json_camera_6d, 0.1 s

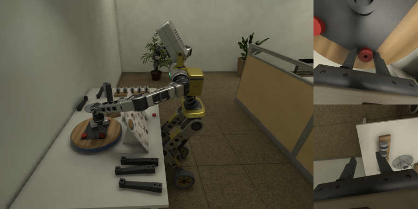R -22 -408 1817, -21 84 49, 16 53 -83, 52. L -369 205 1147, -1 86 51, 92 -19 34, 45. Base. Camera 839, 1 -86 -51
{"right": {"position": [-0.022, -0.408, 1.817], "rotation": [0.963, 0.097, 0.250, 0.163, 0.530, -0.832], "gripper": 0.052}, "left": {"position": [-0.369, 0.205, 1.147], "rotation": [-0.396, -0.466, 0.791, 0.918, -0.194, 0.345], "gripper": 0.045}, "base": [0.000, 0.000, 0.000]}

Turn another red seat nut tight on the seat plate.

{"right": {"position": [-0.022, -0.408, 1.817], "rotation": [0.963, 0.097, 0.250, 0.163, 0.530, -0.833], "gripper": 0.052}, "left": {"position": [-0.369, 0.205, 1.147], "rotation": [-0.758, -0.335, 0.560, 0.652, -0.380, 0.656], "gripper": 0.045}, "base": [0.000, 0.000, 0.000]}
